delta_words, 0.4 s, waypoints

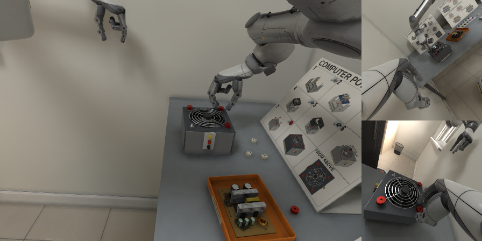R 160 325 674, -3 100 2, -95 -4 30, 23, tips 15 31 134, 25 70 135, 6 70 135, -11 44 71. L -225 166 831, 0 100 0, -100 0 9, 31, tips 13 -18 134, 16 -84 136, 7 -47 80, -11 -43 71. Base. Camera 438, 3 50 86, 100 -7 0

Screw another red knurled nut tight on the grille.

R left 2 away 1 tipnear 1 ccw 50 open 1t500500500i500500500m500500500r500500499 L left 1 away 1 close 1t500500500i500500500m500500500r500500500 B500500500
